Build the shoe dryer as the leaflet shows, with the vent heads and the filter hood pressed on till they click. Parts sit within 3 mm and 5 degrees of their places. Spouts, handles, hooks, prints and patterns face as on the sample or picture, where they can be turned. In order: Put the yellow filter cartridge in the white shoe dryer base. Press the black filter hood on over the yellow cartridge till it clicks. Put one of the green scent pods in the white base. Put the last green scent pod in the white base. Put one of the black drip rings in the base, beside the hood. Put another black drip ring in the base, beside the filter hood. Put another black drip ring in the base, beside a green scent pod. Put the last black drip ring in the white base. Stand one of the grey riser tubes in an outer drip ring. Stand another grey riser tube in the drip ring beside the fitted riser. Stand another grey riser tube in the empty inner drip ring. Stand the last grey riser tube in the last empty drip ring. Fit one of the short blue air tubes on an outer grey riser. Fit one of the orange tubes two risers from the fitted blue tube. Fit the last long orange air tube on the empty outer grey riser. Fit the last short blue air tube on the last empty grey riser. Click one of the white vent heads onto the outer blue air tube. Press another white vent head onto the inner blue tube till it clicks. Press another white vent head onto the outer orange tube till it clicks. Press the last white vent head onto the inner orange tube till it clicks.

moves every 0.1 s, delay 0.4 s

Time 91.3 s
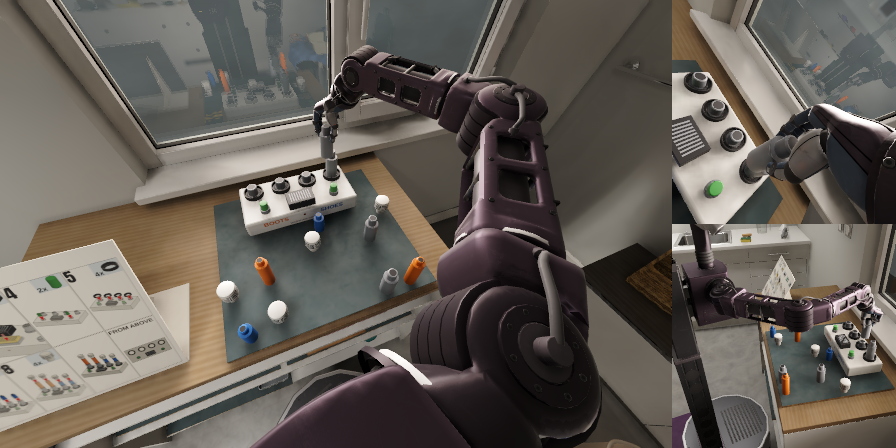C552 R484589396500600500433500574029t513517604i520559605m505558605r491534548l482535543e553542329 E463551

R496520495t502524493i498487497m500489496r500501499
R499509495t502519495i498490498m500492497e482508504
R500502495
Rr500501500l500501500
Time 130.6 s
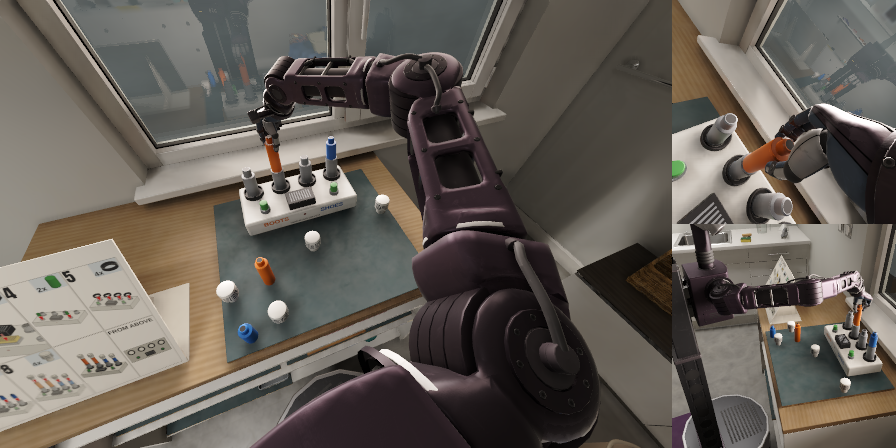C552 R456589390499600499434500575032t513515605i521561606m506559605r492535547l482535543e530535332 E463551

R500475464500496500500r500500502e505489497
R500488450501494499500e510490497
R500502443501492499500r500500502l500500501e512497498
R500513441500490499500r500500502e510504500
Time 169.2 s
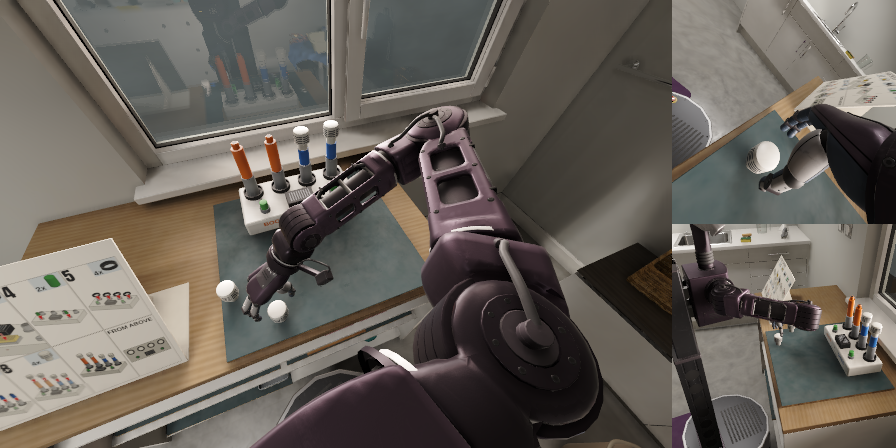C552 R467623295500600500418501443066t512500604i520578605m505578606r492534556l482533550e541553333 E463551

R500501496
R500501497
hold
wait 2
R500511494t500506500i500495500m500495500
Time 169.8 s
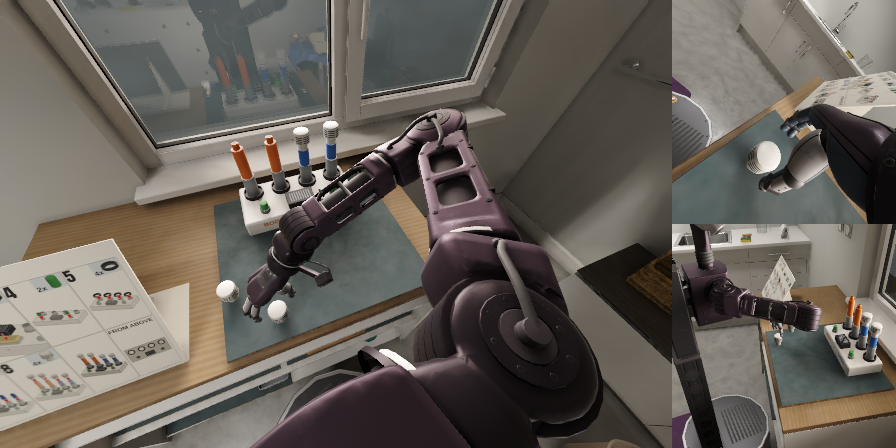C552 R467623295500600500418500443066t512500604i520578605m505578606r492534556l482533550e541553333 E463551

R500520493
R500524493t500506500i500495500m500495500
R501520494t500506500i500495500m500495500
R501512495t500505500i500495500m500495500
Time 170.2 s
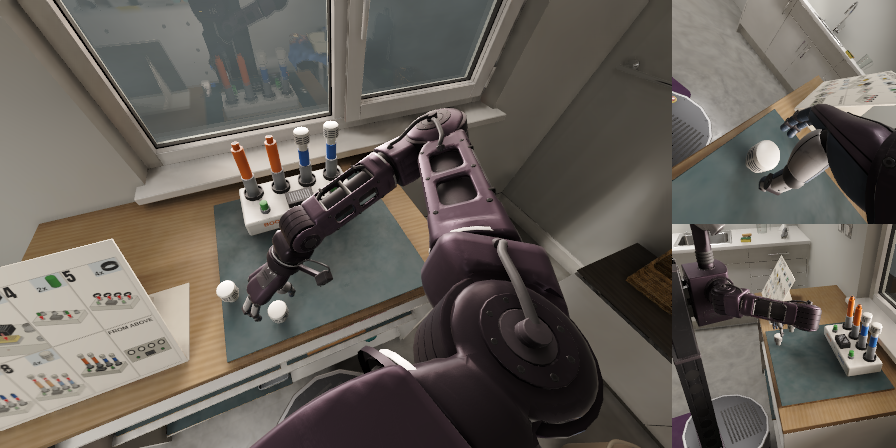C552 R467625296500600500418500443060t513503604i520576605m505576606r492534556l482533550e541554333 E463551

R501505495500499500500t500505500i500495500m500495500
Rt500505500i500495500m500495500
Ri500495500m500495500
Rt500504500i500495500m500494500
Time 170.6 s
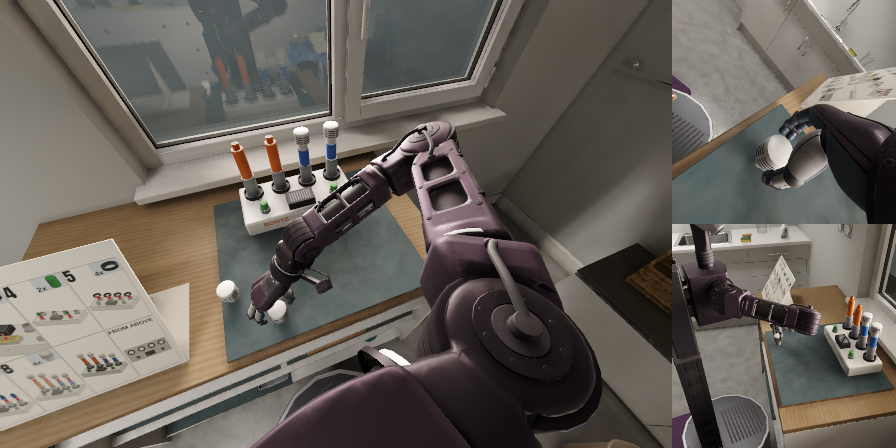C552 R467631295500600500418500443047t513510604i520570605m505569606r492534556l482533550e539559332 E463551

Rt500504500i500495500m500494500
Rt500504500i500495500m500494500
Rt500506500i500497500m500497499
Rt502522495i499491498m500491496r500500498l500501499
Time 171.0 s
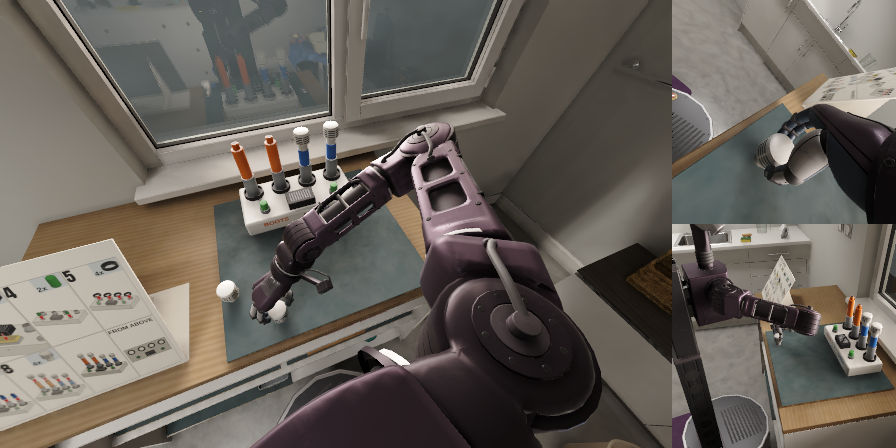C552 R467631295500600500418500442038t513514604i520564605m505564606r492534556l482533550e539558332 E463551

R500496496500501499500t503535488i498485496m500485494l500500498
R499485499500502499500t504537485i498482495m500483493r500500497
R496473508500505500500t504538485i498479494m500481493l501500498
R491465521500508500500t504537485m499480492r500500498l501500498
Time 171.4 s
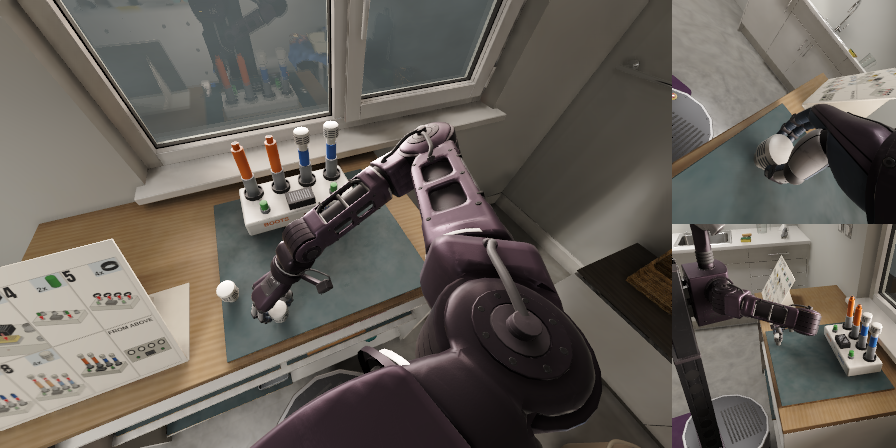C552 R467631295500600500418500442034t513515605i520562606m505561605r492534555l482533550e539558332 E463551

R487461533500511500500m499480492r500500498e506475500
R485462539501514500500r500500498l500500498e504477499
R484463541501517500500e503483499
R485465540501519500500r500500498l500500498e501486499
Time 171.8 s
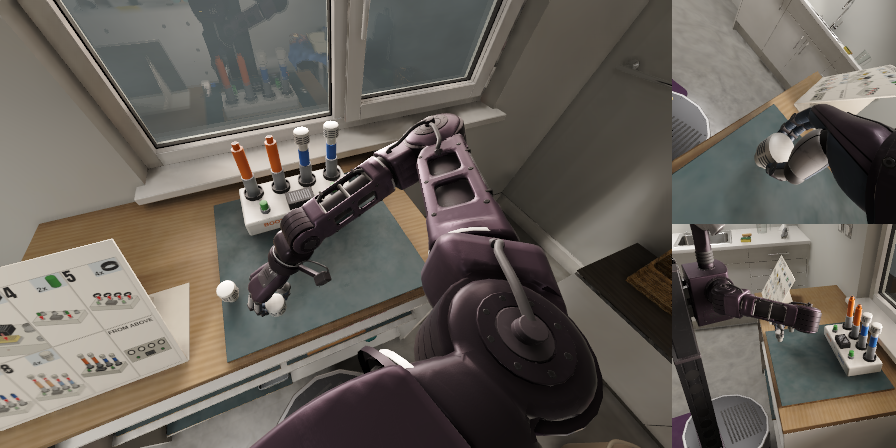C552 R465622300500600500415500448032t512517604i521562605m505561605r492534552l483533547e542553333 E463551

R486467538500521500500e498486499
R487470536500522500500e494490500
R487473533501521499500t505537484r499501498l500501499e491492501
R487475532501521499500e489491501
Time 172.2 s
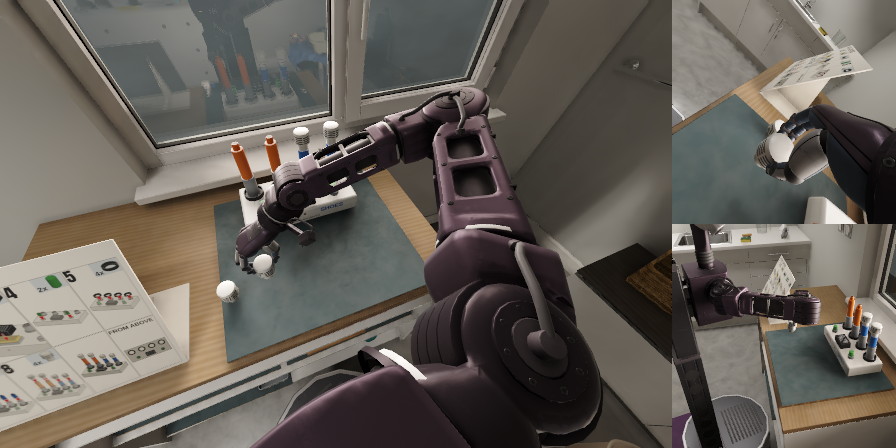C552 R459607317500600500406500467032t512517604i521562605m505561605r492533550l482533545e544543332 E463551

R488477531501521500500e486492501
R488477531501522500500e487491500
R488476531501521500500
R488476532500521500500
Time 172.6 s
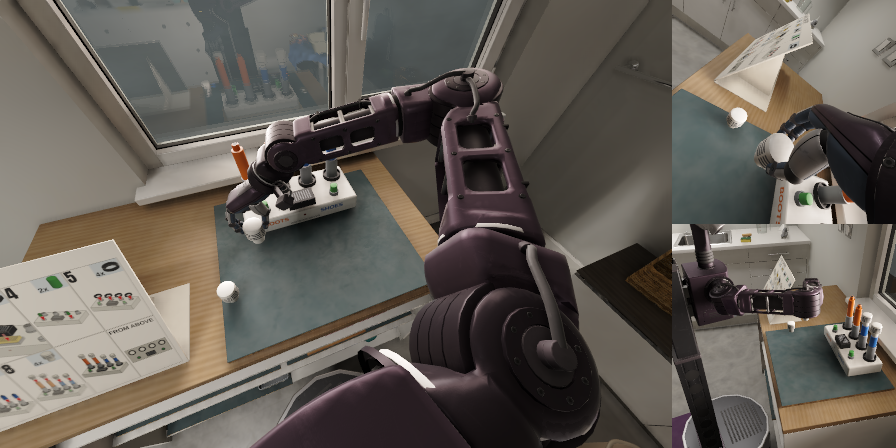C552 R454596332501600500400501495032t512517604i521562605m505561605r492534548l482534544e543537331 E463551

R487474535500521500500
R486473539501521500500
R484472542501520500500
R483471544501518500500e460496500
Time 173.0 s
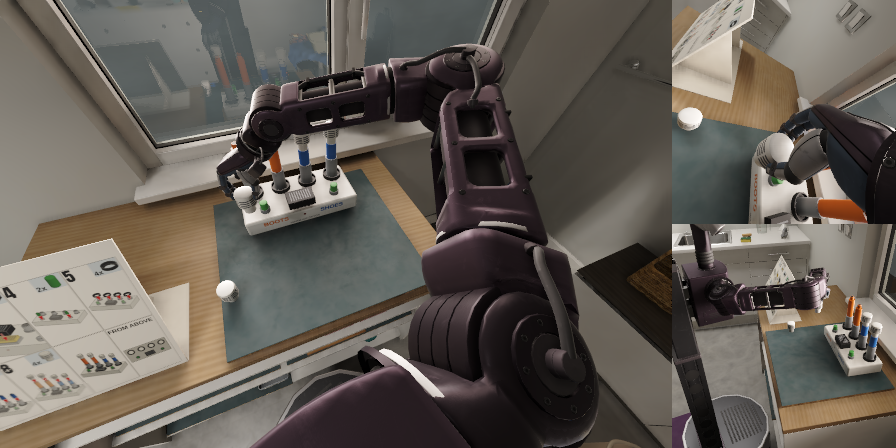C552 R449586346500600500403500524032t512517604i521562605m505561605r491534548l482534543e539531331 E463551

R483472546501516500500e455498498
R483475546501514500500
R486485539501510500500
R491498526501507500500
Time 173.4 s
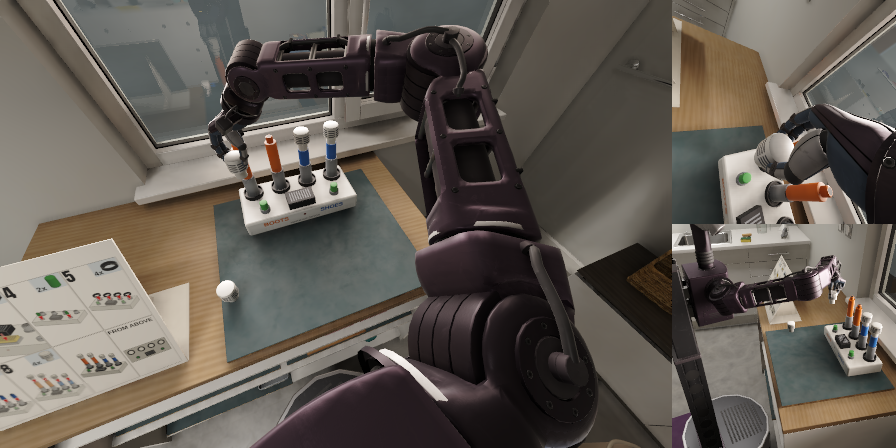C552 R443575363500600499413501549032t512517604i521562605m505561605r491534548l482534543e529527330 E463551

R496507512
hold
hold
hold
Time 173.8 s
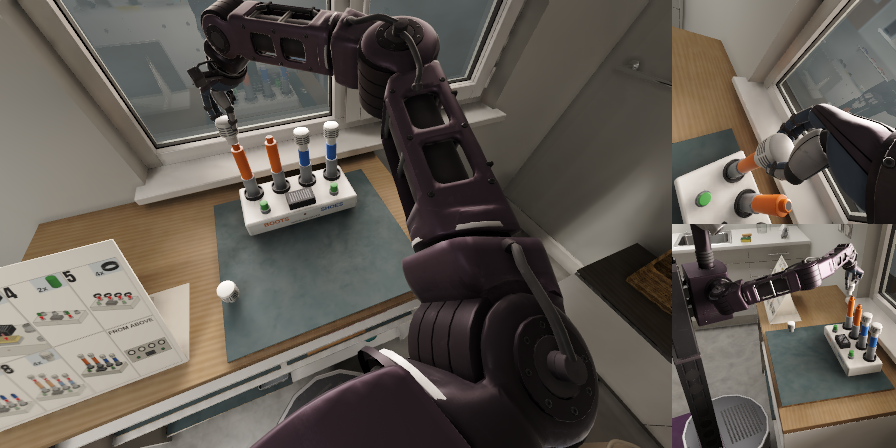C552 R437568380500600499422501562032t512517604i521562605m505561605r491534548l482534543e516527329 E463551

hold
hold
R501501496500500500500
R501503497499500501500
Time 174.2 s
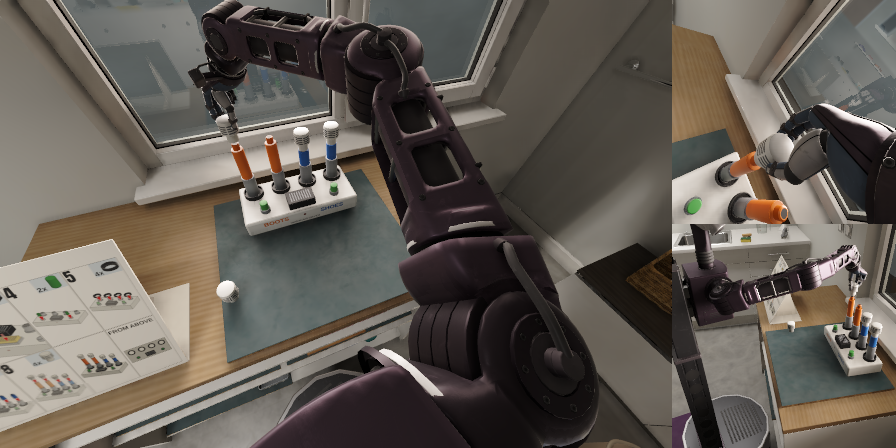C552 R436570381500600500422500563032t512517604i521562605m505561605r491534548l482534543e514528329 E463551

R501506497
R501508496t506537484i496479493r500501499l500501499
R502510495
R502511494
R503512495m500482493r500501500
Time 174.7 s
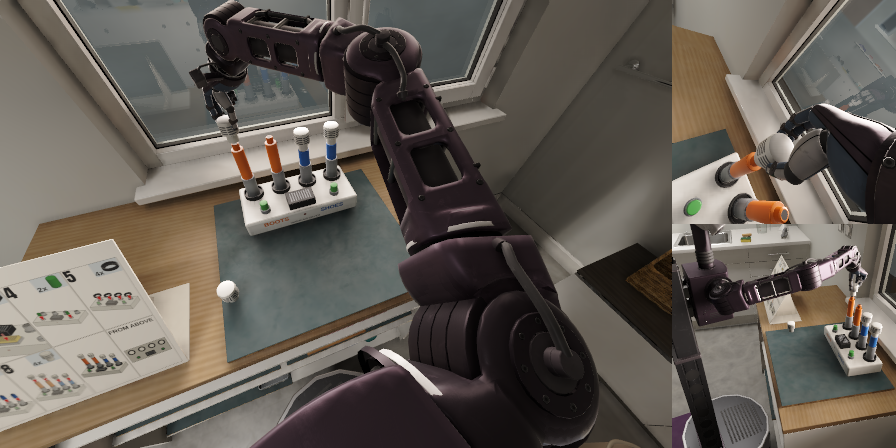C552 R436571382499600499422500563032t512517604i521562605m505561605r491534548l482534543e514529329 E463551

R503512496
R502510497
Rt501537485
hold
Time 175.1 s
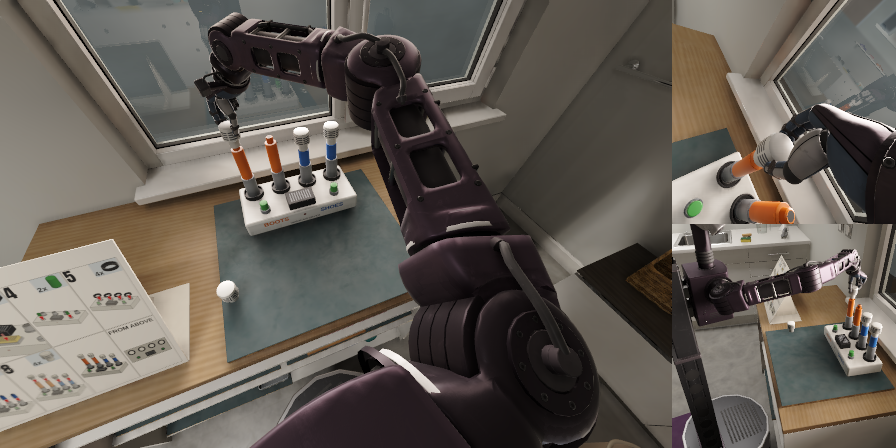C552 R436574382499600499422500563032t515517604i519562605m504560605r492535547l482535543e514530330 E463551

hold
R502509497
R502512499
R502514499t500537485
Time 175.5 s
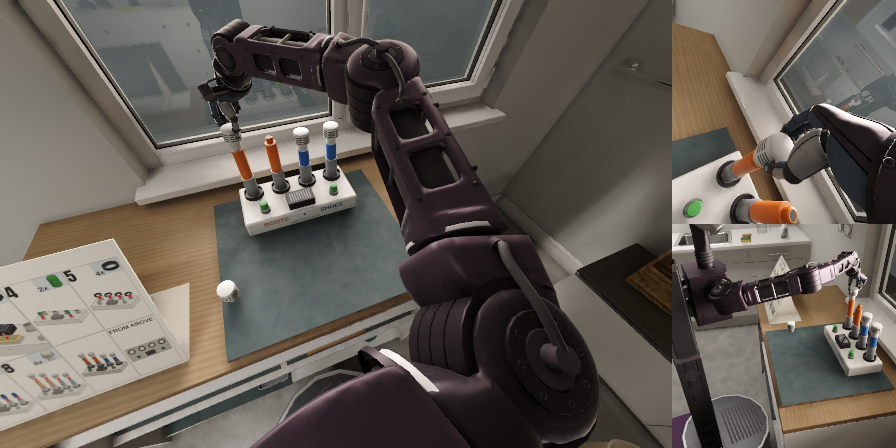C552 R436575383499600499422500563032t515517604i518562605m504560605r492536547l482535543e514531330 E463551

R502514499
R502513498
Rt502537484i499479494m500481492
R502511497
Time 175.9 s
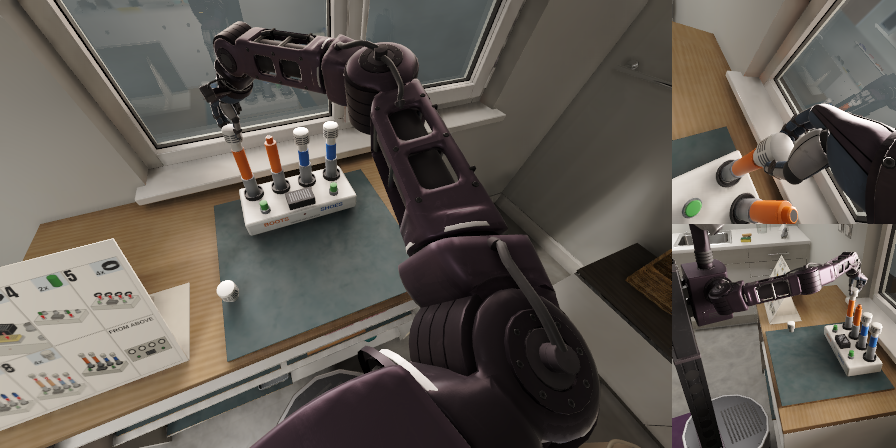C552 R436577384498600499422500563032t515517604i518562605m504560605r492536547l482535543e514532331 E463551

R502509496
R501507495
R501506495
hold
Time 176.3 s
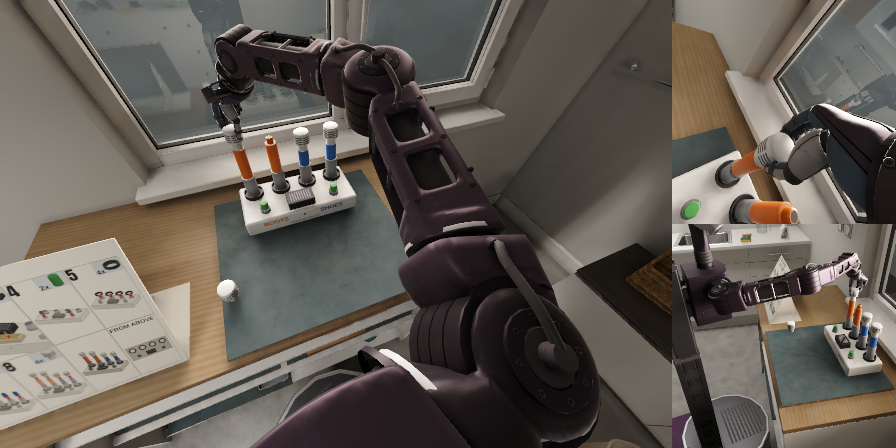C552 R436577384498600499422499563032t515517604i519562605m503560605r492536547l482535543e513533331 E463551

R502506495
hold
hold
hold
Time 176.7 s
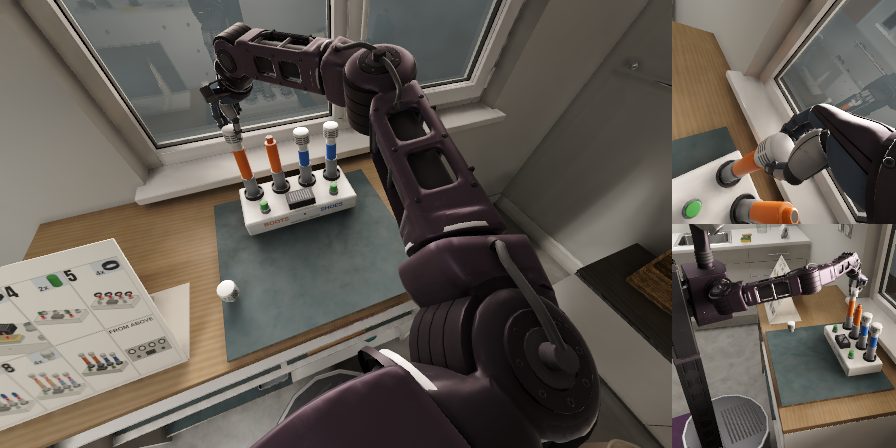C552 R436577383499600499422500563032t515517604i519562605m503560605r492536547l482535543e514532331 E463551

R502504496t501520495i500489498m501490497
R502502495t500499500i500499500m500499500
R501501495t500498500i500502500m500502500
R501500495t500497500i499504500m499504500
Rt499491500i500511500m500511500r500500501l500500501
R502496494t498483500i500518500m501518500r500497503l500498504
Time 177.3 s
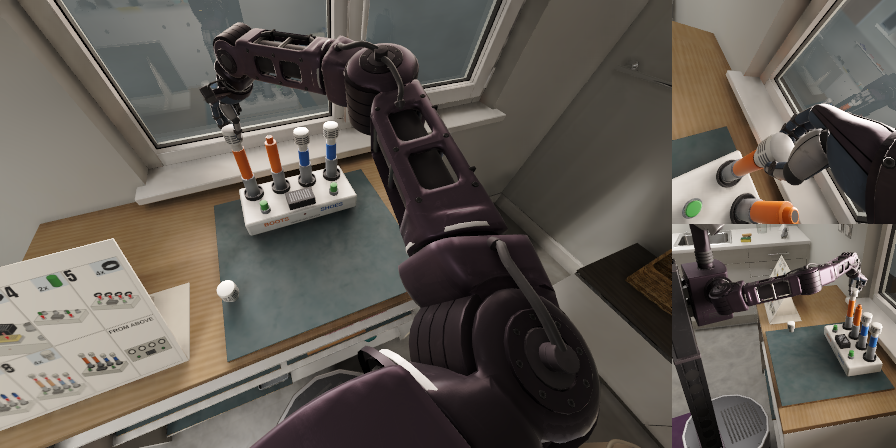C552 R437576383499600499422500563033t515516604i519562605m503560605r492536547l482535543e514532330 E463551

R502486493t498488500i501511500m502514500r500498505l500499503
R501477490t499494500r500499503l501498503e485497496
R500476476r500500502l501499504e494490496
R500483459t500501500r500500502
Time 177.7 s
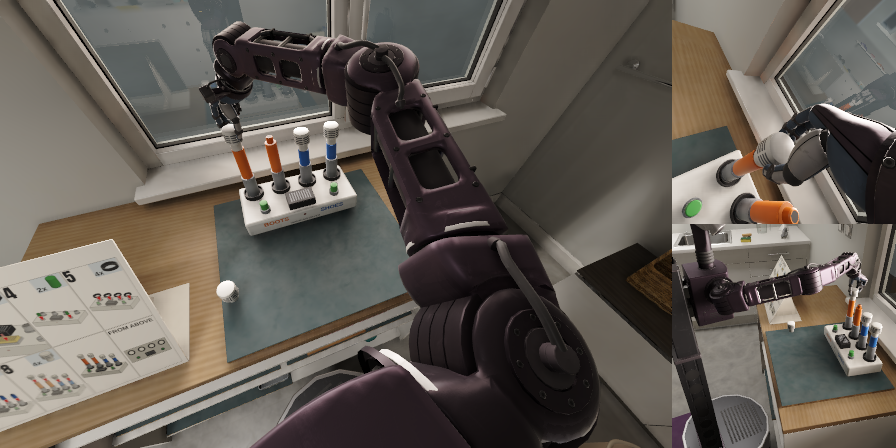C552 R437576383499600499422500563048t514509604i519570605m503567605r492536548l482535543e515532330 E463551

R500500447
R500517445r500500502
R498530446r500500502l500500501
R498535447500499499500
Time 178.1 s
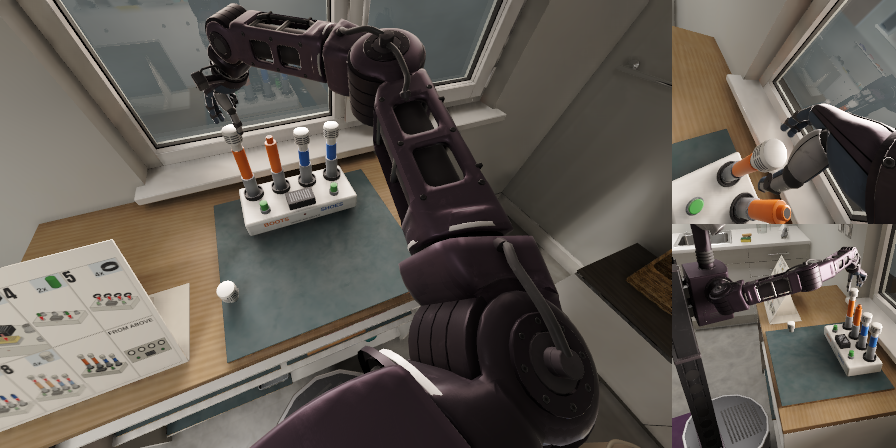C552 R437569378499600499422500563067t513499604i520578605m505578605r492534552l482532548e518525328 E463551

R499538448e495509503
R500539449r500500501e491511503
R499540451499499500500e488516504
R499541451e485522505
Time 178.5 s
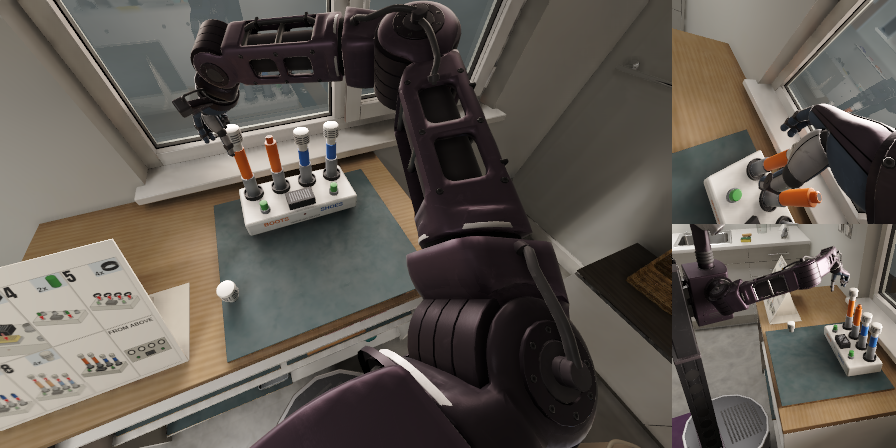C552 R436575358499600500422500563066t513500604i520578605m505578605r492533554l482532550e523523329 E463551

R499541453500499499500e484523505
R500542453e480526504
R499543453e478529503
R499543454500499500500e478533502
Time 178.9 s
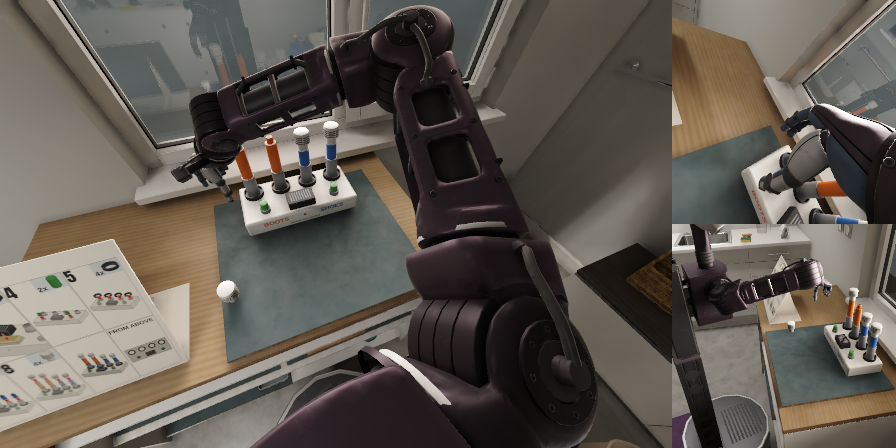C552 R436590340499600500421500561065t513500604i520578605m505578605r492533555l482532550e520526329 E463551

R499542455e477534500
R500539459e480533499
R500532468e484528498
R500525477
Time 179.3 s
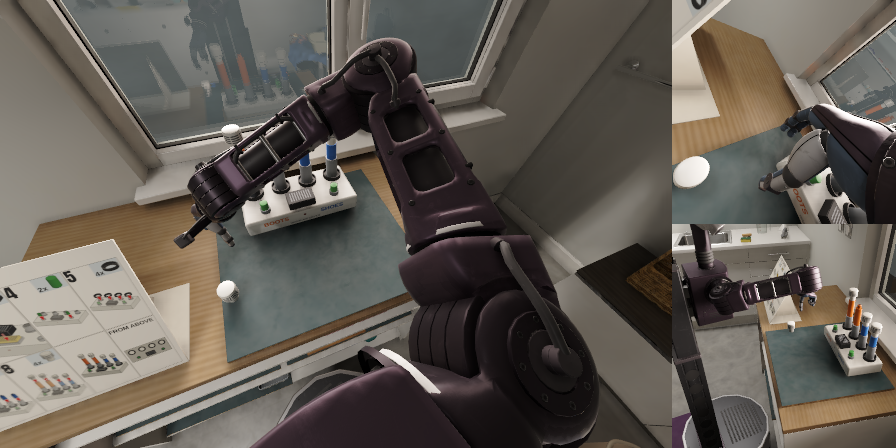C552 R436607322500600500421500561065t513500604i520578605m505578605r492533556l482532550e511535330 E463551

R500514488
hold
hold
hold
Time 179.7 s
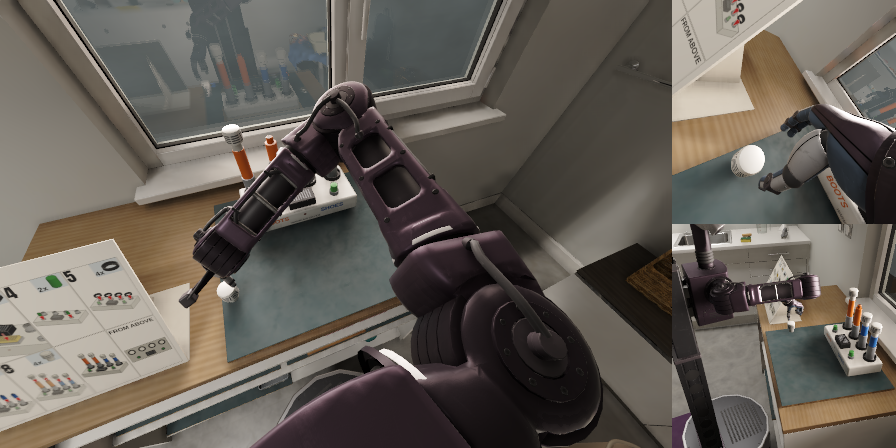C552 R436621309500600500420500560065t513500604i520578605m505578605r492533556l482532550e502546329 E463551

hold
R500501497
hold
R501501496
R501501497
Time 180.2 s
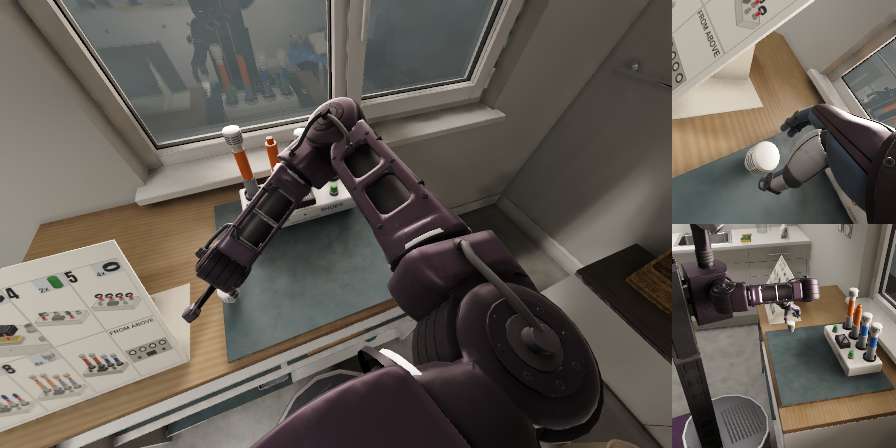C552 R436623307500600500420500560065t513500604i520578605m505578605r492533556l482532550e502548328 E463551

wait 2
R500511498t500506500i500495500m500495500
R499521499
R499524499t500506500i500495500m500495500
R500520499t500505500i500495500m500495500
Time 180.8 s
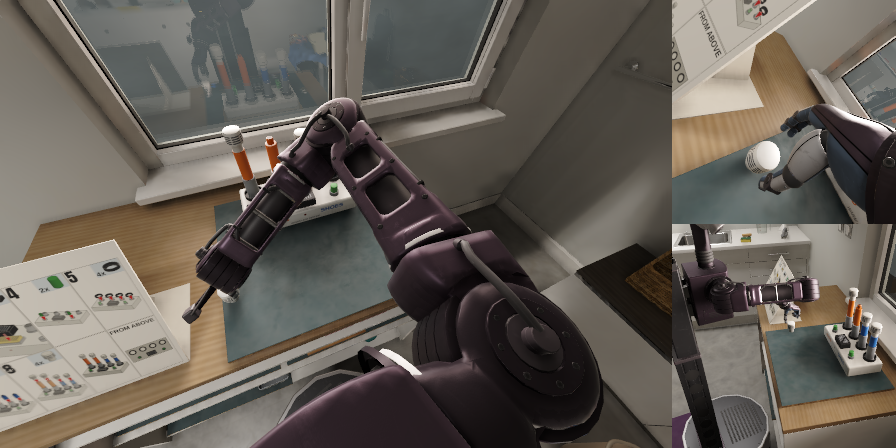C552 R436623307500600500420500560065t513500604i520578605m505578605r492533556l482532550e502548328 E463551

R501512497t500505500i500495500m501495500
Rt500505500i500495500m501495500
Rt500505500i500495500m500495500
R500501498i500495500m500495500
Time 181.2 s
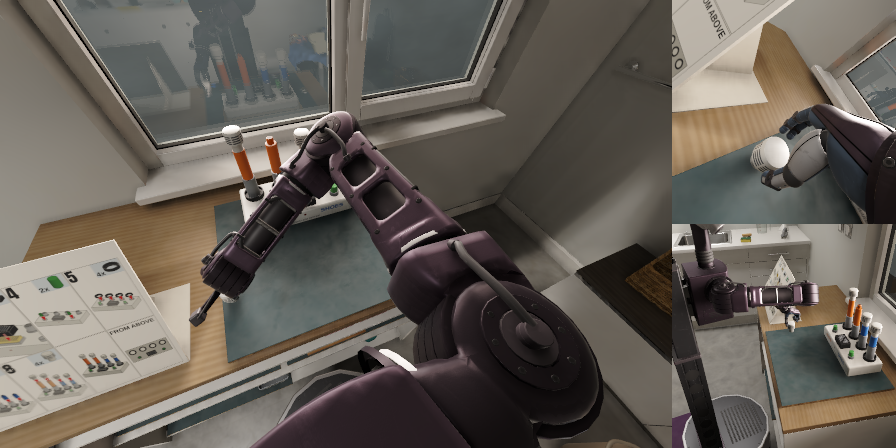C552 R435631307500600500420500560053t513507604i520572605m505572605r492533556l482532550e501554328 E463551

Rt500504500i500495500m500495500
Rt500504500i500495500m500495500
Ri500495500m500495500
Rt500499500i500500499m500495500
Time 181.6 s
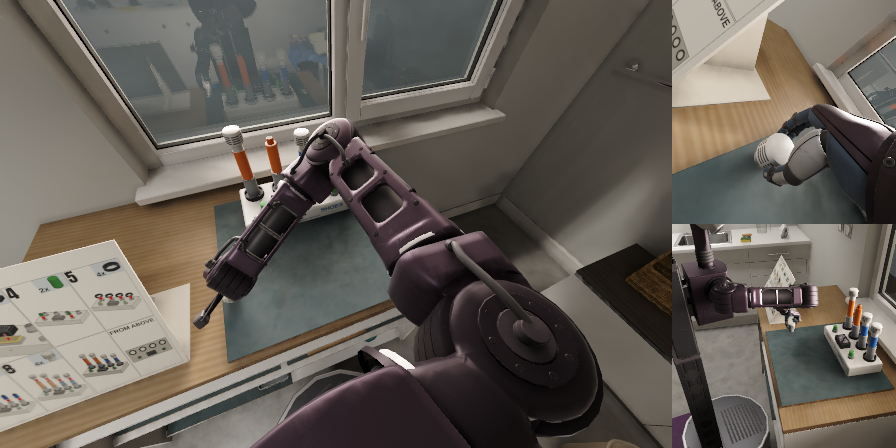C552 R436632307500600500420500560041t513513604i520566605m505566605r492533556l482532550e501555328 E463551

Rt500508499i500497499m500497499
R500495499t501523495i499490498m500492497r500500498l500501498
R501484501t503536487i498483496m499486494l501500498
R503473509t504537485i498481495m499483493r500500497l501500498
R506465521t504537485i498479494m499481492l501500498
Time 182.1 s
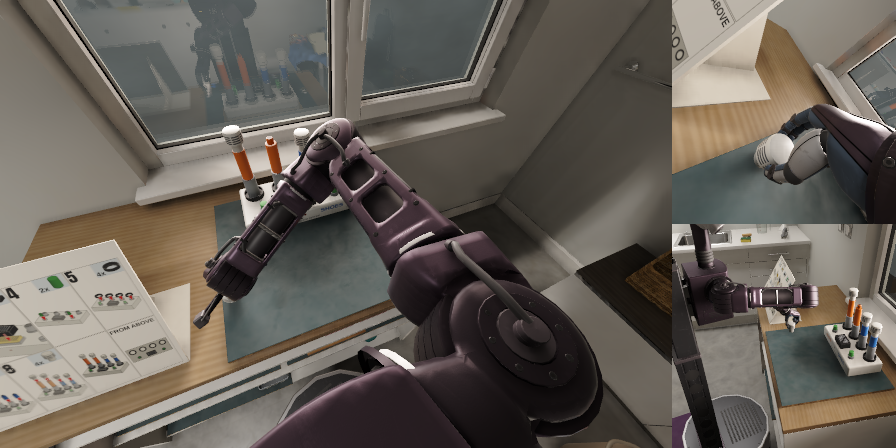C552 R436632307500600500420500560037t513513605i520563605m505561606r492533556l482532550e501555328 E463551

R509461530r500500498
R510459536r500500498l500500498
R511460538m500481493r500500498l500500498e533469502
R511461539500501499500
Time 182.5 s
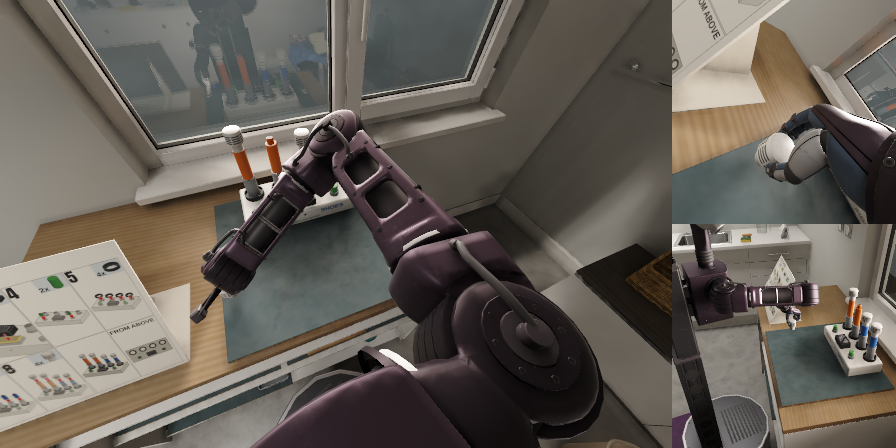C552 R436625310500600500420500560032t513517604i520562605m505561605r492533553l483533548e506548330 E463551

R511461540r500500498l500500498
R511461541
R511464540500501500500
R511464541r500501499l500501499
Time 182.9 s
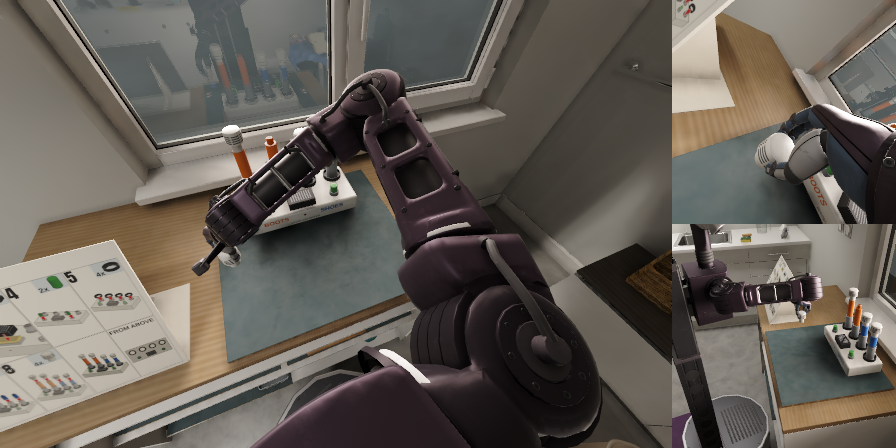C552 R440608325500600500420500560032t513517604i521562605m505561605r492533551l482533546e519533331 E463551

R511465541
R512466542501501500500
R512466543
R512467543t505537485r500501499l500501499
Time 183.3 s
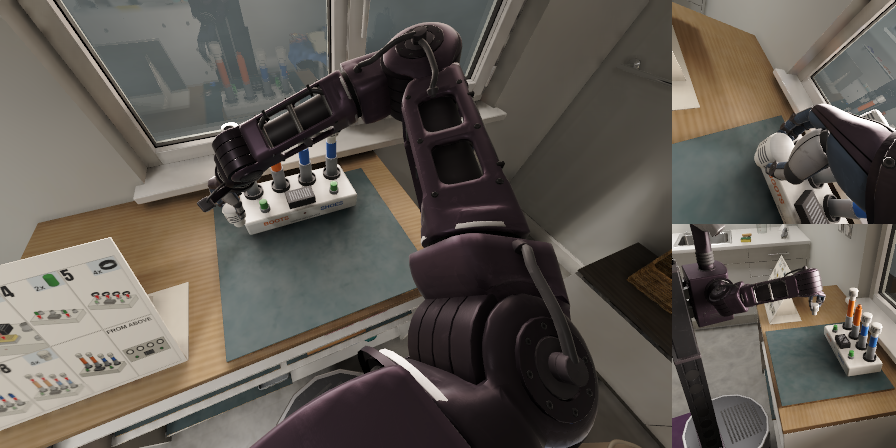C552 R444592342500600500421500561032t513517604i521562605m505561605r492533549l482533544e529525330 E463551

R513468544
R513471544500501499500e486505502
R514475545
R513481544i496479494r499501499
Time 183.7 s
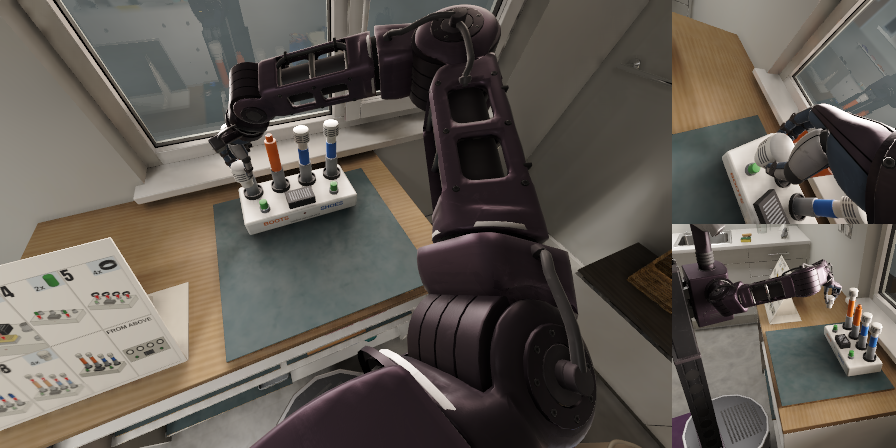C552 R448578360500600500422500562032t513517604i521562605m505561605r492534548l482534543e534523329 E463551

R512493537
R508506523
R504511509
R502507500
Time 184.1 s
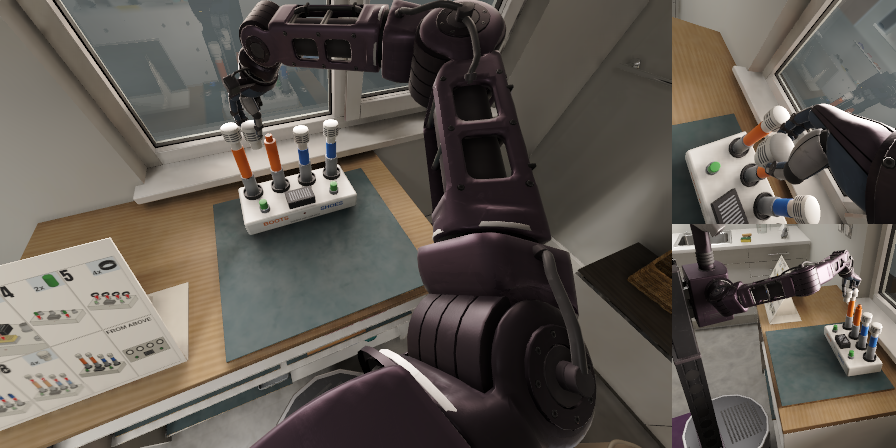C552 R453567379500600500422500563032t513517604i521562605m505561605r492535547l482535543e532523329 E463551

hold
hold
hold
R500502496500500501500
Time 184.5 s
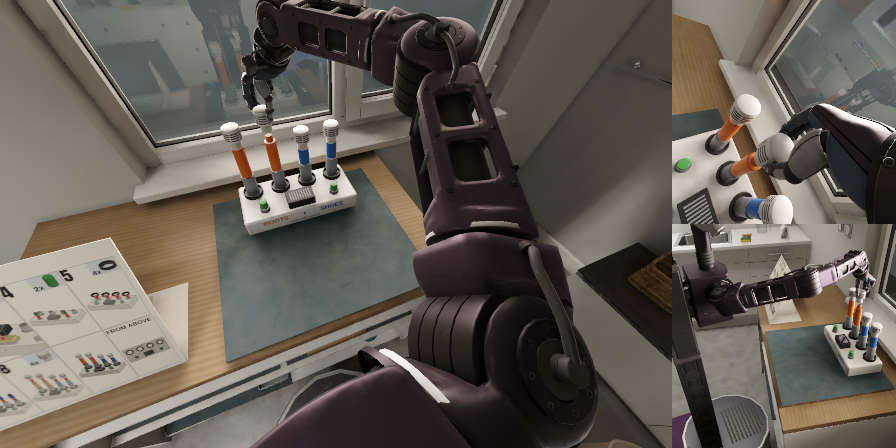C552 R456568389500600500422501563032t514516604i519562605m505561605r491536547l482535542e529527330 E463551

R500503496499500502500
R501506496t502537485m500482493
R501507496
R501510495
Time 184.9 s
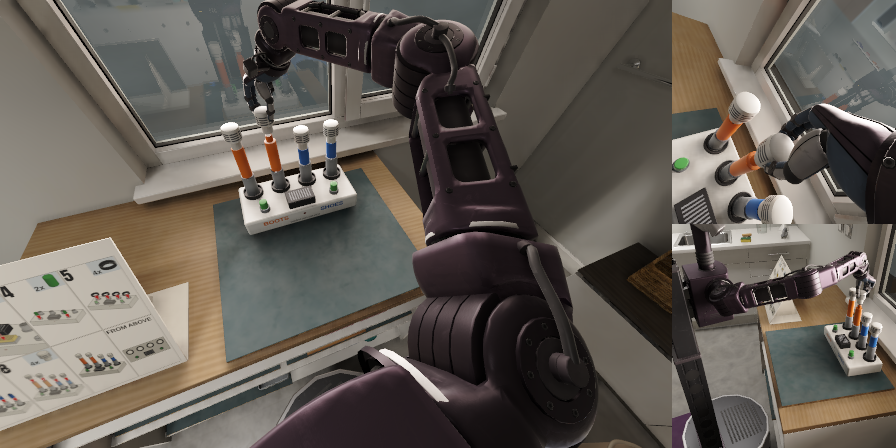C552 R456569389500600500422500563032t514516604i519562605m505560605r491536547l482535542e529527330 E463551

R501511495
R501512495
R501512496
R501511496
